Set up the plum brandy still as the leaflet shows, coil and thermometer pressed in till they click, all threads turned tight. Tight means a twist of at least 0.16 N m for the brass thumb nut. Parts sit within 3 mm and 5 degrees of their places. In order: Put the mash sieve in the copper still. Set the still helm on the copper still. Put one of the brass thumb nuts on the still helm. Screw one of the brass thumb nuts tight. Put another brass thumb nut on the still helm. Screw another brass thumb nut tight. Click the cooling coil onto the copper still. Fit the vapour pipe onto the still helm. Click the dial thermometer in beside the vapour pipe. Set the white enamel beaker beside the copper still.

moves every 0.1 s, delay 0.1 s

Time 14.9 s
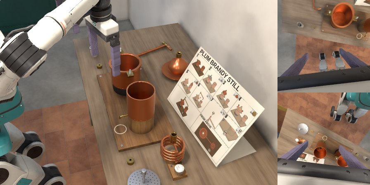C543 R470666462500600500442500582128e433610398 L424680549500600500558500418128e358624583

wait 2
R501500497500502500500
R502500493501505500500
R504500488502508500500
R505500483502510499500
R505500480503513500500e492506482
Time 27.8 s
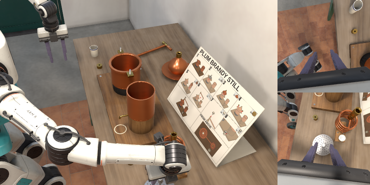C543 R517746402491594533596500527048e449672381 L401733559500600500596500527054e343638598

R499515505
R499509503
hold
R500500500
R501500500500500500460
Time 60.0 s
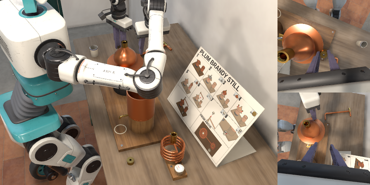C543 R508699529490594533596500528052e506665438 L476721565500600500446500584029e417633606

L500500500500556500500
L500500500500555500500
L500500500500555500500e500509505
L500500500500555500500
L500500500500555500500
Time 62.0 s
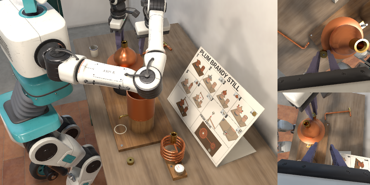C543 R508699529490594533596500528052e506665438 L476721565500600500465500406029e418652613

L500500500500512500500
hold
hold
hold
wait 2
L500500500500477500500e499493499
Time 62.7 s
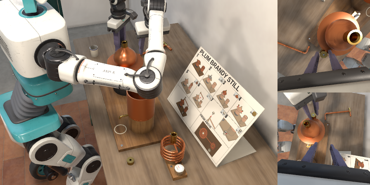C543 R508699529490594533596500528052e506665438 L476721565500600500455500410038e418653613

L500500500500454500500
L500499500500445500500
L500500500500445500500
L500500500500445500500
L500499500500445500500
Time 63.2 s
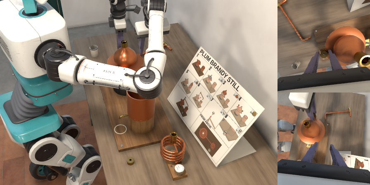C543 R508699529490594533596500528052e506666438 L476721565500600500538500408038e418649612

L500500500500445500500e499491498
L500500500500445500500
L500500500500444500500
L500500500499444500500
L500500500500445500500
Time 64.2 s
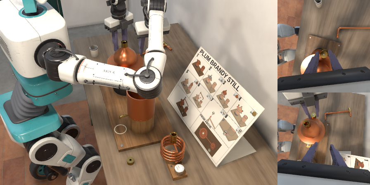C543 R508699529490594533596500528052e506665438 L476721565500600500561500579038e417640609

L500499500500445500500e498486494
L500500500500445500500
L500499500501445500500
L500500500501445500500
L500500500500445500500
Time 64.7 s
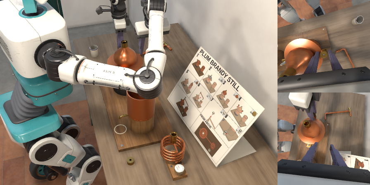C543 R508699529490594533596500528052e506665438 L476721564500600500463500593038e417634606

L500500500500444500500
L500500500500444500500
L500500500500445500500
L500500500500445500500e499484488
L500500500500446500500
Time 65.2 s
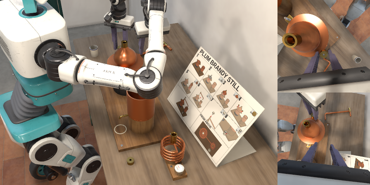C543 R508699529490594533596500528052e506665438 L476721565500600500401500514038e416627601

L500499500500452500500
L500500500500460500462
L500500500500474500500
L500500500500488501500
hold
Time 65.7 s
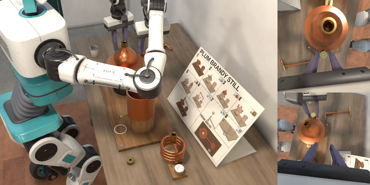C543 R508699529490594533596500528052e506665438 L476721564500600500416500446036e416622597

L500500500500499500500
hold
hold
hold
hold
L500500500500524500500
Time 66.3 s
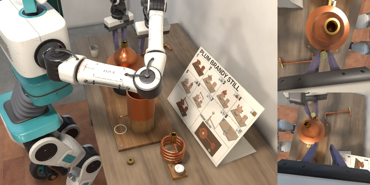C543 R508699529490594533596500528052e506665438 L476721565500600500417500444029e416622597

L500500500500547500500
L500500500500554500500
L500500500500555500500
L500500500500555500500
L500500500500555500500
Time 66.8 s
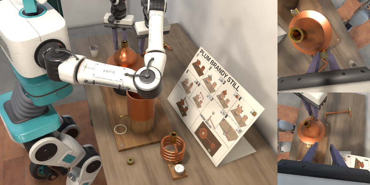C543 R508699529490594533596500528052e506665438 L476721565500600500407500537029e417629603

L500500500500555500500
L500500500499555500500
L500500500499555500500e500510506
L500500500500556500500
L500500500500556500500
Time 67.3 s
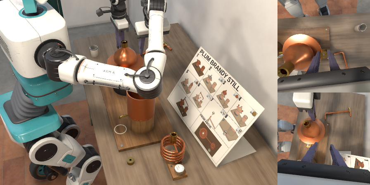C543 R508700529490594533596500528052e506666438 L476721565500600500485500599029e417636607

L500500500499555500500
L500500500499555500500
L500500500500555500500
L500500500500555500500e500507504
L500500500499555500500
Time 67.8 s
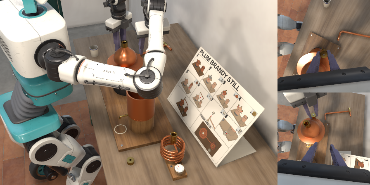C543 R508699529490594533596500528052e506665438 L476721565500600500578500563029e417642610

L500500500500555500500
L500500500500556500500
L500500500500556500500
L500500500500555500500
L500500500500555501500e501504500
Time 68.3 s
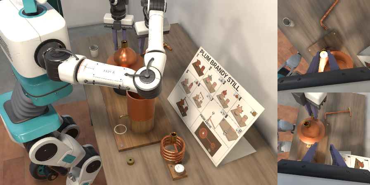C543 R508699529490594533596500528052e506665438 L476722565500600500593500465029e418647612

L500500500500555500500
L500500500500555500500
L500500500500555500500
L500500500500556500500
L500500500500555500500
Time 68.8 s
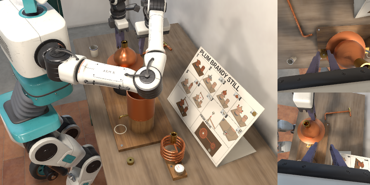C543 R508699529490594533596500528052e506665438 L476722565500600500516500401029e418651613

L500500500500549500500
L500500500500540500510
L500500500500526500509
L500500500500512500500
L500500500500504500500
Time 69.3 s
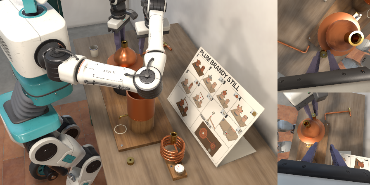C543 R508699529490594533596500528052e506665438 L476722565500600500456500410037e418653613

hold
hold
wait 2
L500500500500477500500e500495499
L500500500500454500500
L500500500500445500500
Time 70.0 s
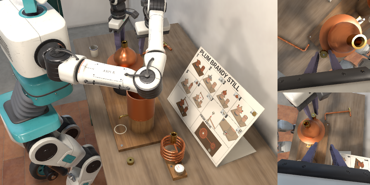C543 R508699529490594533596500528052e506665438 L476722565500600500487500401038e418651613

L500500500500445500500e500493498
L500499500500445500500
L500499500500444500500
L500500500500444500500
L500501500500445500500e499491498
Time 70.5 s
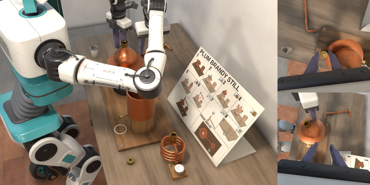C543 R508699529490594533596500528052e506665438 L476722565500600500580500440038e418648612

L500500500500445500500
L500499500500445500500
L500500500499445500500
L500500500500445500500
L500500500500445500500e499489496
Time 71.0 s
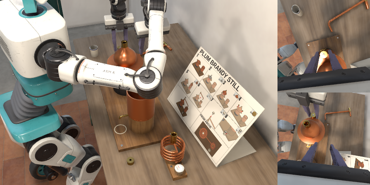C543 R508699529490594533596500528052e506665438 L476722565500600500593500538038e418644611

L500500499500445500500
L500500500500445500500
L500500501500445500500
L500499500500444500500
L500500500501444500500
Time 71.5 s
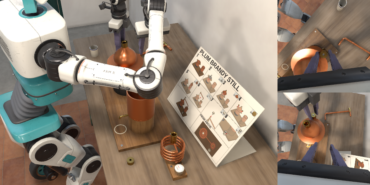C543 R508699529490594533596500528052e506666438 L476722565500600500514500599038e417639609

L500500500501445500500e499486493
L500500500500445500500
L500500500500445500500
L500500500500445500500
L500500500500445500500
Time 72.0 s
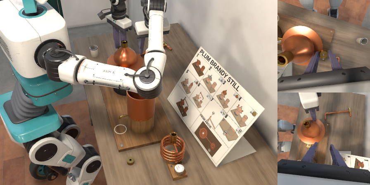C543 R508699529490594533596500528052e506665438 L476722565500600500421500562038e417632605

L500500500500445500500e499485490
L500500500500445500500
L500499500501446500500
L500500500500451500500
L500500500500459500462
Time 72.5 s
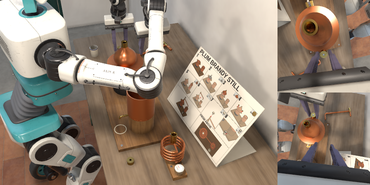C543 R508699529490594533596500528052e506665438 L476722565500600500406500467038e416625600

L499500500500474500500
L500499500500489500500
L500500500500497501500
hold
L500500500500500500500
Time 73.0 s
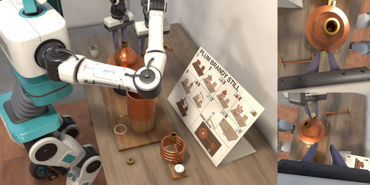C543 R508699529490594533596500528052e506665438 L476721565500600500417500445029e416623598

hold
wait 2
L500500500500523500500
L500500500500546500500
L500500500500555500500
L500500500500555500500
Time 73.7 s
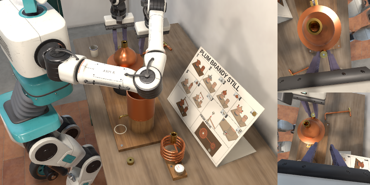C543 R508699529490594533596500528052e506665438 L476721565500600500400500496029e416627602

L500500500500555500500
L500500500500555500500
L500500500500555500500
L500500500500555500500e501511506
L500500500500555500500
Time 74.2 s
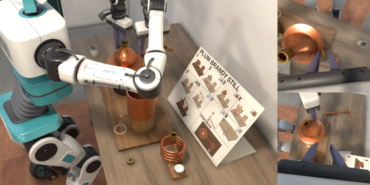C543 R508699529490594533596500528052e506665438 L476722565500600500446500584029e417634607

L500500500500556500500
L500500500500556500500
L500500500500555500500
L500500500500555500500e501508503
L500500500500555500500
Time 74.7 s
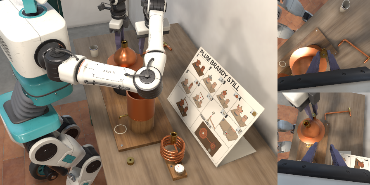C543 R508699529490594533596500528052e506666438 L476722564500600500546500589029e417640610

L500500500500555500500
L500500500500555500500
L500500500500555500500
L500500500500556500500e501506502
L500500500500556500500
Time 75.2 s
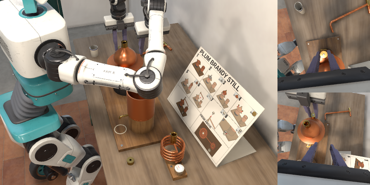C543 R508699529490594533596500528052e506665438 L476722564500600500600500505029e418645611

L500500500500555500500
L500500500500555500500
L500500500500555500500
L500500500500555500500
L500500500500555500500e500504501
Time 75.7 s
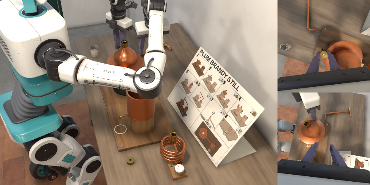C543 R508699529490594533596500528052e506665438 L476722564500600500555500417029e418650612

L500500500500556500500
L500500500500555500500
L500500500500549500500
L500500500500540500510
L500500500500526500509
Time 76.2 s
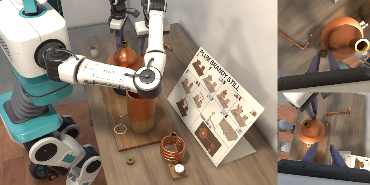C543 R508699529490594533596500528052e506665438 L476722565500600500466500406029e418653613

L500500500500512500500
L500500500500504500500
hold
hold
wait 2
L500500500500477500500
